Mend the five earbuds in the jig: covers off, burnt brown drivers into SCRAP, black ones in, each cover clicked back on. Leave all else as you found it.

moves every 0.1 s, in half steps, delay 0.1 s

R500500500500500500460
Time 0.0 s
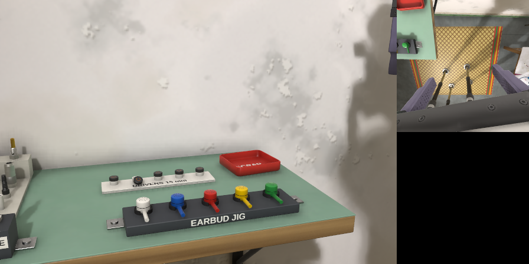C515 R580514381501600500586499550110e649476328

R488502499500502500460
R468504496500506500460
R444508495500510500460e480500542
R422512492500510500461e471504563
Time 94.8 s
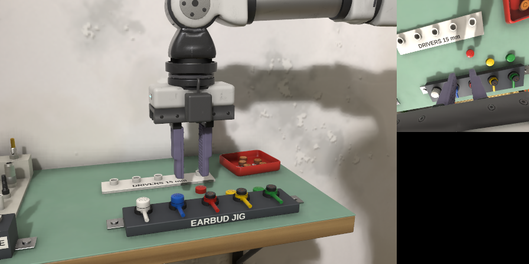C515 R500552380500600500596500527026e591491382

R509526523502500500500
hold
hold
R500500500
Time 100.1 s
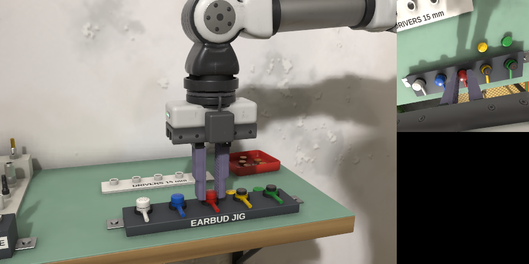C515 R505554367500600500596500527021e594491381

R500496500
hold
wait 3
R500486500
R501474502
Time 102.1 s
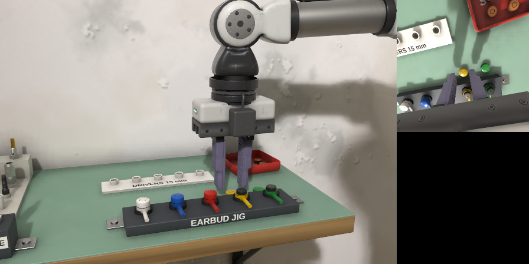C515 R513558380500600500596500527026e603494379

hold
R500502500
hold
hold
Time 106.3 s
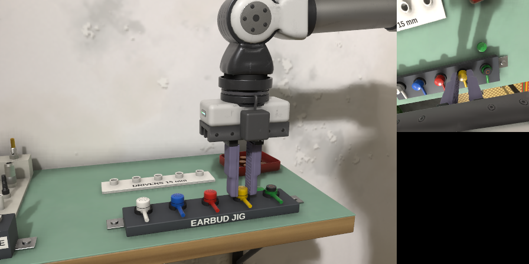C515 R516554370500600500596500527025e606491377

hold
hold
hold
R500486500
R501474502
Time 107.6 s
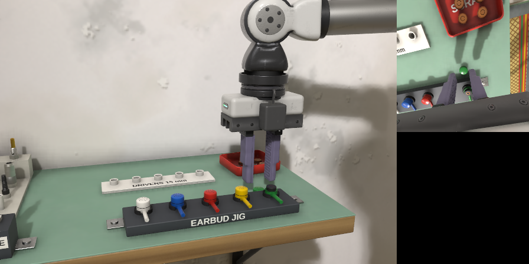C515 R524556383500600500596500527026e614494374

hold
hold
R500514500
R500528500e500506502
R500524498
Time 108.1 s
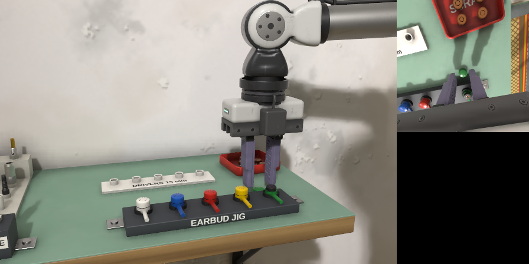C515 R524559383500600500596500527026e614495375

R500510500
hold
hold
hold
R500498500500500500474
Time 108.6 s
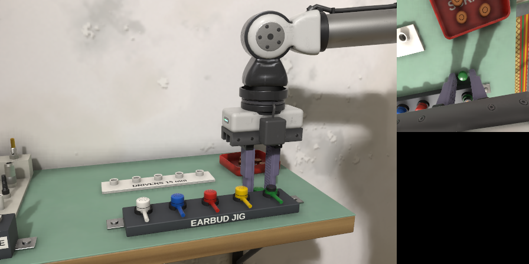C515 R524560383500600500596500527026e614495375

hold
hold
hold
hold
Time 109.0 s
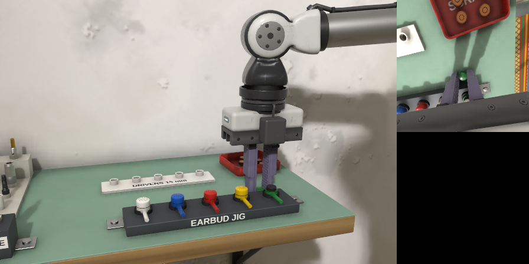C515 R524560383500600500596500527017e614495375

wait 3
R500484500
R501466496
R504454482
R508454467
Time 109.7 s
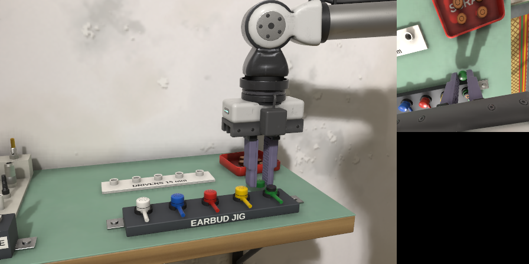C515 R524554382500600500596500527017e614493374

R513468456
R514488452e515486487
R510506467
R503512486
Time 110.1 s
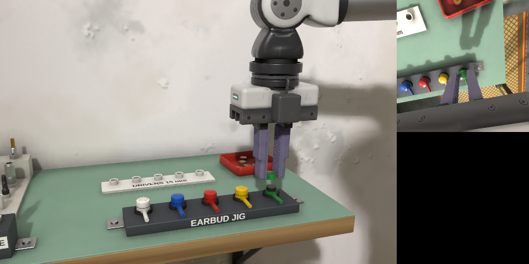C515 R527551374500600500596500527017e617490371

R500510498
hold
hold
hold
R498506500
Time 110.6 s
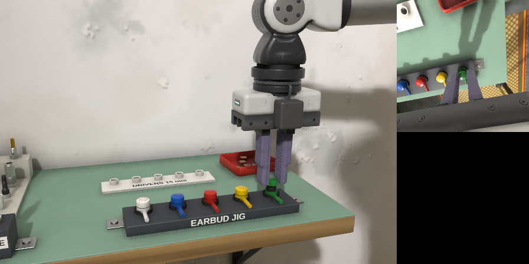C515 R527552374500600500596500527017e617491372

R498512500
R500518500
R500520500
R500528500
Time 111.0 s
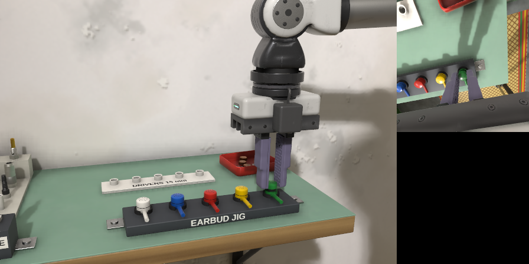C515 R527554373500600500596500527017e617492372

R500528500
R500530500
hold
hold
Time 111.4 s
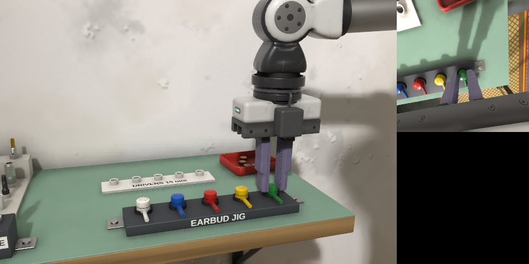C515 R527555374500600501596500527017e617493372

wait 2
R498510500
R498498500
R498494500
hold
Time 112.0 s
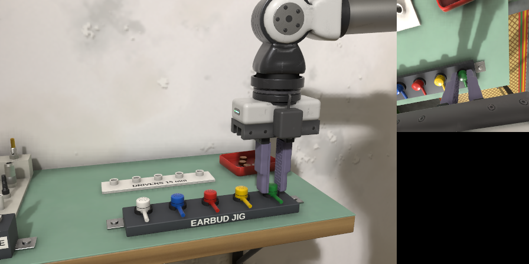C515 R527555374500600500596500527017e617493372

hold
R498494500500500500510
R498494500500500500509
hold
hold
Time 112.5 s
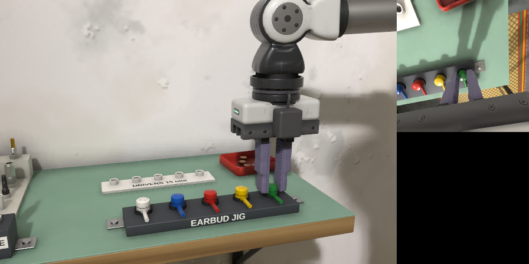C515 R527554374501600500596500527025e617492372

hold
hold
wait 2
R500486500500500500524
R500470500e503482495
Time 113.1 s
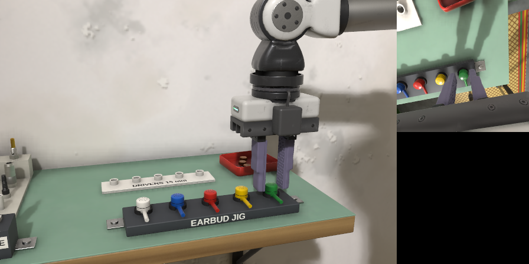C515 R527553373500600500596500527026e617492372

R501446494e502470490
R503428488e503462486
R505410481e506456483
R507404473e504456482
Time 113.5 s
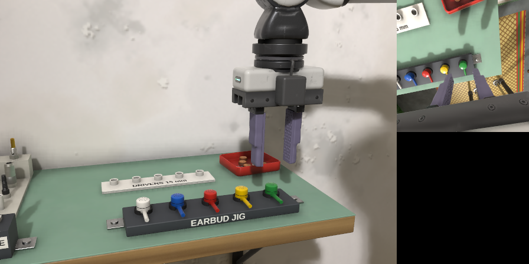C515 R527539371500600500596500527050e617485370

R507414469e504462482
R507434473e504470484
R504462482
hold
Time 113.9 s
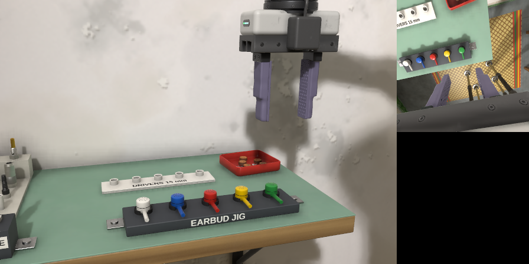C515 R529525366500600500596500527050e618478366

hold
hold
hold
hold
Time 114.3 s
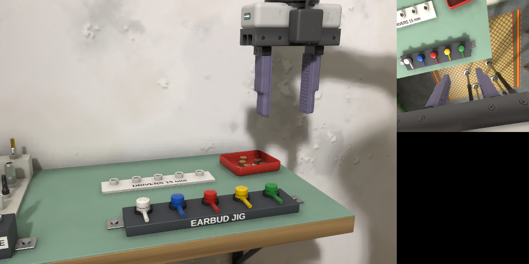C515 R529525366501600500596499527050e618478366

hold
hold
hold
hold
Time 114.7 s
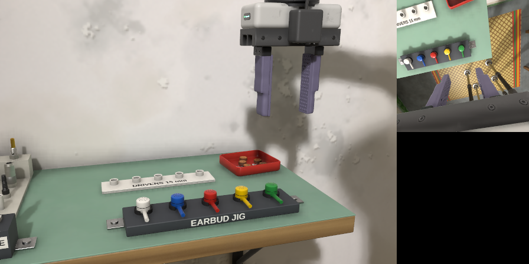C515 R529525366501600500596499527050e618478367

hold
hold
hold
hold
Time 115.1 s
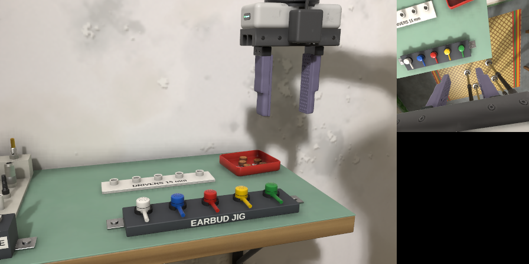C515 R529525366501600500596499527050e618478367

done
